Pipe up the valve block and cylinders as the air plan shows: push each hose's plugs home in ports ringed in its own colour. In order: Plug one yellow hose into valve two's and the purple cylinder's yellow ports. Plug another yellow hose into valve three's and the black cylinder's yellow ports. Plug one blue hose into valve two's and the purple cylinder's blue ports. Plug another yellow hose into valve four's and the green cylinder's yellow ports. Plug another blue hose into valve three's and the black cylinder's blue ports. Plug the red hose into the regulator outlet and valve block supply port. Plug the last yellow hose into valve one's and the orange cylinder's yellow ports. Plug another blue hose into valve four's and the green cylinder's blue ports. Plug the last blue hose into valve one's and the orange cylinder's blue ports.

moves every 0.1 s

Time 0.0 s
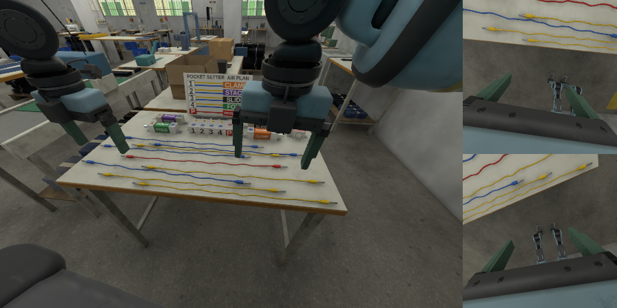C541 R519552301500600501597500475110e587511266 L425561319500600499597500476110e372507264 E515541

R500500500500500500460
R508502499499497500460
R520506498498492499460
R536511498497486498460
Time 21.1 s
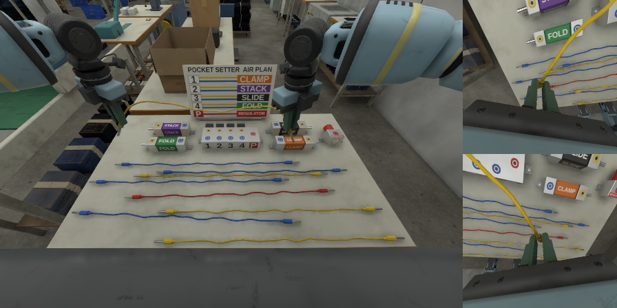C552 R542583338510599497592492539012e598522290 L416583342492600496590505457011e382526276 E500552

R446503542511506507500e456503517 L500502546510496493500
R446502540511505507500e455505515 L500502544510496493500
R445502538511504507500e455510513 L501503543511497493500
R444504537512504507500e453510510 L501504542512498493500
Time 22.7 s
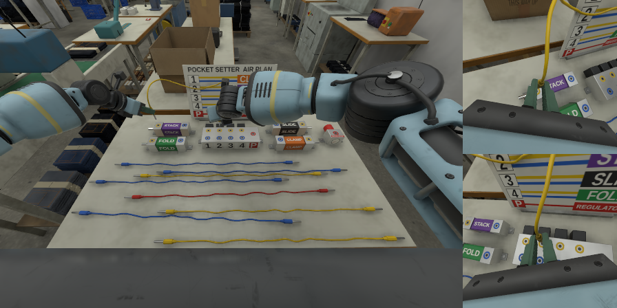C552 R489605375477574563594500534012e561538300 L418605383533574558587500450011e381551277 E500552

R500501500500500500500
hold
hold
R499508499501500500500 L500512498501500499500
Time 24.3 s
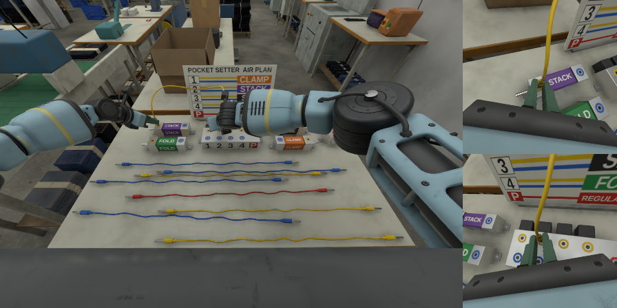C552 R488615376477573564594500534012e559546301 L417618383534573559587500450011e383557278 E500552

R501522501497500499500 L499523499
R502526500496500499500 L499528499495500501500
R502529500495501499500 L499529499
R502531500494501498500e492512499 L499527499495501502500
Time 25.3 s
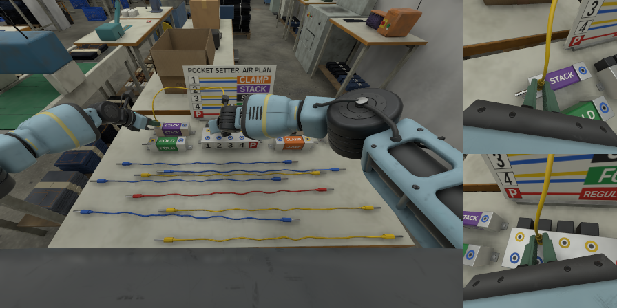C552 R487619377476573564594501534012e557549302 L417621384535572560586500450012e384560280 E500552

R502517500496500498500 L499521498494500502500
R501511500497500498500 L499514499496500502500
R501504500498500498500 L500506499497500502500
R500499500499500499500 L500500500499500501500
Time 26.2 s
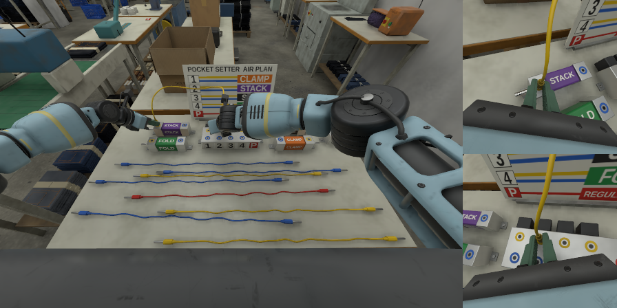C552 R488618375477574564594500534012e559547300 L418620382534573559587500450012e383559277 E500552

hold
hold
R500499499500500500516 L500499499500500500516
hold
L500502498500500500500
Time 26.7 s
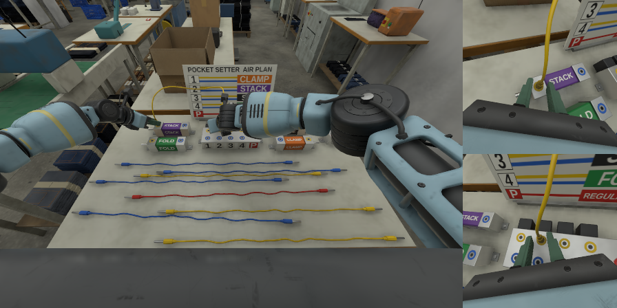C552 R487617375477573564594500534028e558547300 L418619382534573559587500450028e383559277 E500552

hold
L499503499
R503495493 L497495493
R507485482 L494485484
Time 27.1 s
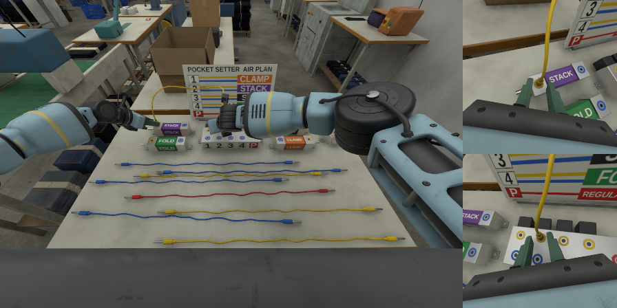C552 R489616372477574564594500534028e560546300 L417618380534573559587500450028e381558275 E500552

R515478470 L494478470500500501500
R523477459e540475498 L496478458499501503500
R531481454497497496500e542469494 L501482451495505508500
R538488452492492489500e536467491 L506488449491509514500
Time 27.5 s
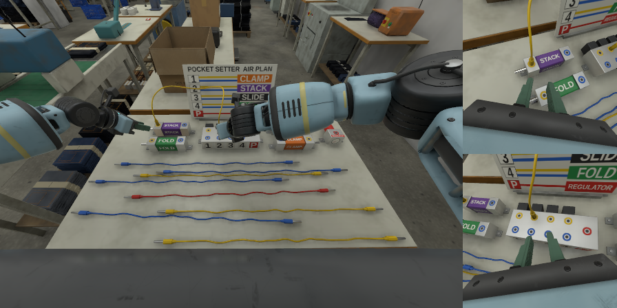C552 R499606355478576561593496538028e576534299 L416609362530578554584505446028e370550264 E500552

R544492453489489484500e532464488 L510491449489511518500
R547497453487488482500 L512496450488511520500
R550499455486488481500 L513498451488510520500e499486499
R551500457486488481500 L515499452488510519500e502486503
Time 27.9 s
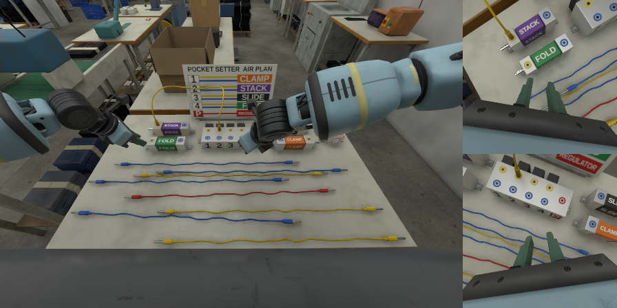C552 R520604335491590543581481555028e589521293 L421606340513592537571518432028e367543260 E500552

R552501457486487481500 L516500453488511519500e505489508
R553502458486487482500 L517501455488511518500e508493513
R554503459486488481500e530500485 L518502454488510518500e511493516
R554502461487488481500e530505486 L518501456489510519500e517491522
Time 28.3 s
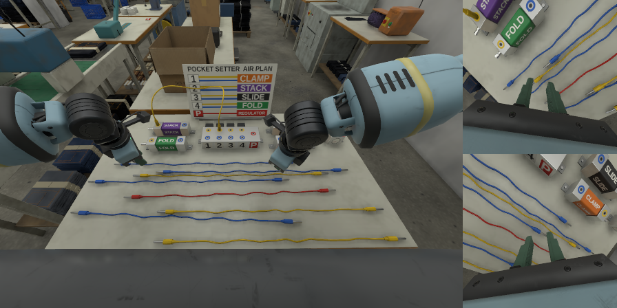C552 R543604317510596525563474573028e601515286 L428606320491597521554522419028e369539264 E500552

R555503461486488481500e530508485 L518502457489511519500e522492526
R556504461486487481500e530514485 L519503456488510518500e525494529
R557505462486487481500e532520484 L519504456488510518500e531496532
R557504464486488481500e531522482 L519504458489510518500e535497533
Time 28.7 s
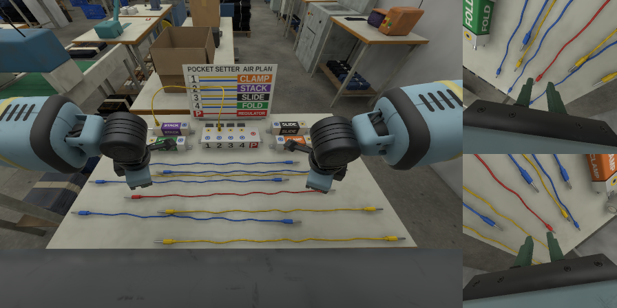C552 R567606300533594511541475588028e615521279 L436607301467594509534521408028e380537276 E500552

R557505464486488481500e529523481 L520505459489510518500e542500535
R557507464487487481500 L520506459489510518500e551495536
R557508465487487481500 L520506460489510517500e559492533
R557508466486488481500 L520507460489510517500e567492530
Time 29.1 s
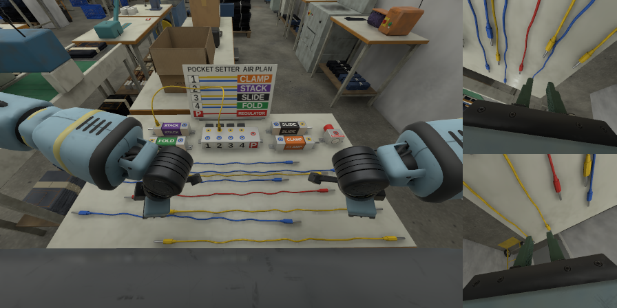C552 R592609285556582503517485597028e626528270 L444610284444583502515512402028e401535291 E500552

R556511467486488481500e521517478 L520511461489510517500e572501526
R556514468487487481500e524529473 L520514463489509518500e575509520
R548517473491491486500e526533465 L518516468492507513500e563518511
R538521478495495493500e524532459 L516520474495504507500e544523505
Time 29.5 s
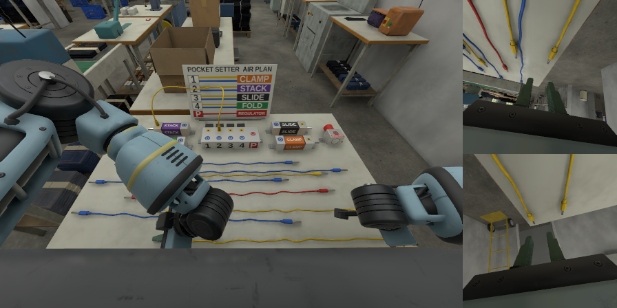C552 R613616273573568500501499600028e636538258 L452616269426568500501501400028e431538299 E500552

R524521485e515526468 L510521483
R513518492499500499500e508517482 L505518491499500500500
R505512498e502510494 L501512497
hold
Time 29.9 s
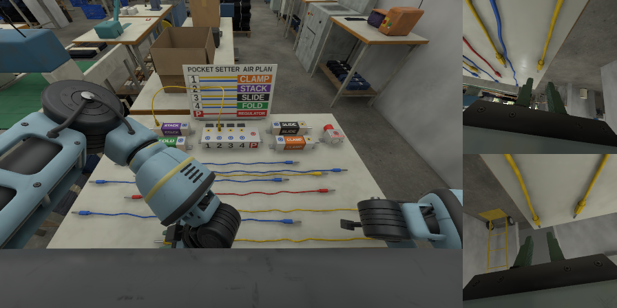C552 R619622270574567500500500600028e641546248 L454623265426567499501500400028e439545300 E500552

L500501500500500500500
hold
hold
R501506500 L500506502
R502515499e499511500 L499515504
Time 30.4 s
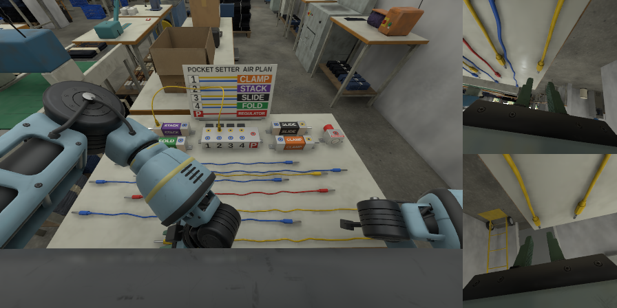C552 R619623270574567500500500600028e641547249 L454624266426567499501500400028e439546300 E500552

R503520499500499500500e498515500 L499520503500499500500
R502521499e498515501 L500521502
R501516501e498510502 L500516501
R500510501 L500510500
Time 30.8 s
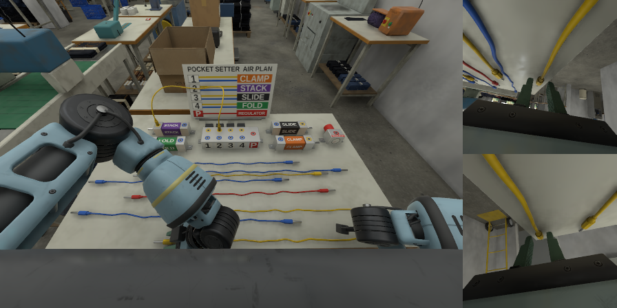C552 R620631269574567500499500600028e640552249 L454631266426567499502500400028e439551299 E500552

R499504500 L500504500
hold
hold
R500501500500500500472 L500500501500500500472
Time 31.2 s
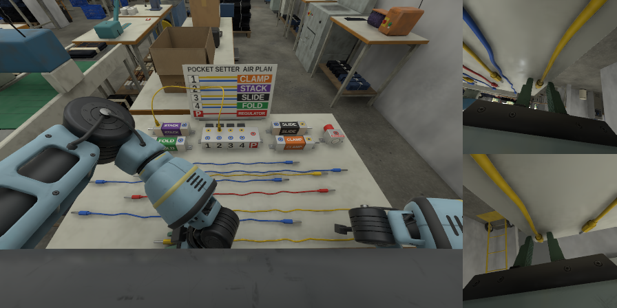C552 R620632270574567501499500600028e640553250 L454633266426567499502500400028e440552299 E500552

hold
hold
hold
R501497499 L500496500
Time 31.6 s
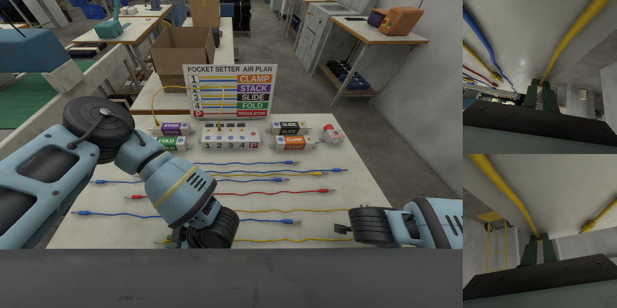C552 R620632270574567501499500600013e640553250 L454633267426567499502500400011e440552299 E500552

R501485499500501500500 L500485500
R500471500501504501500 L500471500501496499500
R499458500504513504500 L500458500504487496500
R499451502506521506500 L501452502507479493500
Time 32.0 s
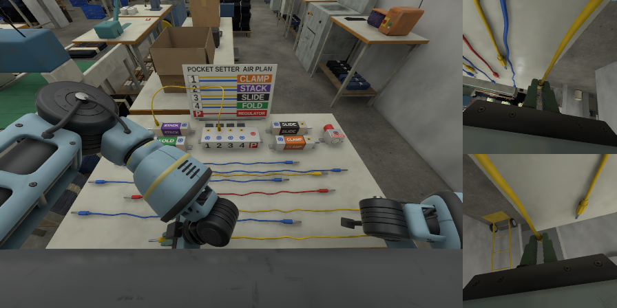C552 R620621270572569496508497600013e643549243 L454621267428569494511503401011e434544300 E500552

R498452508507523507500 L501452507507477493500
R498454515508522508500e503483490 L502454513507478493500e463460490
R498455524508523509500e500480499 L502455522508477492500e462460486
R498457532508523509500e499478507 L503456530509477491500
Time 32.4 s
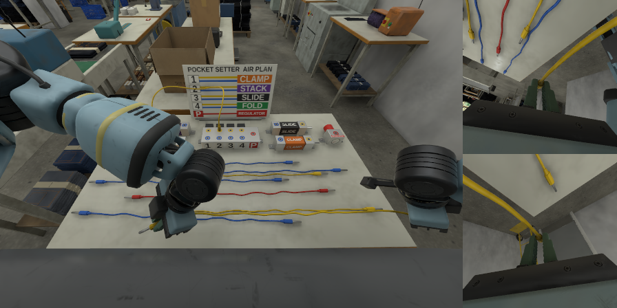C552 R619600276558579482542489590013e645541238 L455600272442579481545511411011e417526295 E500552

R497461541509522509500 L503461538510477491500
R496465549510521510500 L503465545511478491500
R495474554510519510500 L505474550511479491500
R493482558511518510500 L509481554512481491500
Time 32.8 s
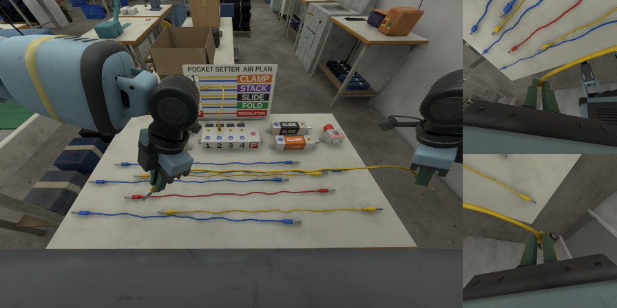C552 R617585296539590478570487570013e642533246 L457585291461589477573515433011e405518289 E500552

R489491561511516510500e484486532 L514489557512482492500e501496499
R485497563511514509500 L519496558512484492500e509500504
R482500563512513509500 L524500558512486492500e517502508
R480502562512511509500 L527502557513487492500e521505510
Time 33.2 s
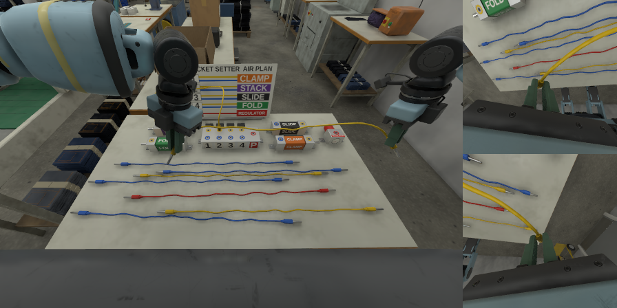C552 R611582323520597486586489550013e633528261 L465582316477596485589514457011e408517290 E500552

R478502562512510509500 L530501557514488493500e526505511
R477504560512509509500 L532504556513488493500e530508512
R474501561514507509500 L536501557514489493500e534505510
R473504560514506508500 L537503556515490493500
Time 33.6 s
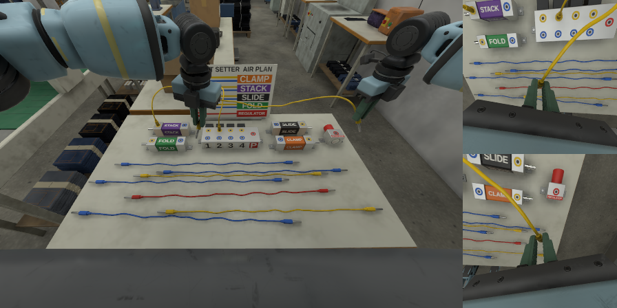C552 R600582349505600502593494536013e622529275 L478582341489599502597511476011e422520295 E500552

R472504560516506509500 L538504556518491493500
R472508558517505509500e475510521 L538508554519491493500
R474516553520503509500e484514514 L537515549521492493500
R476523547523501509500e495520506 L533522543525493494500
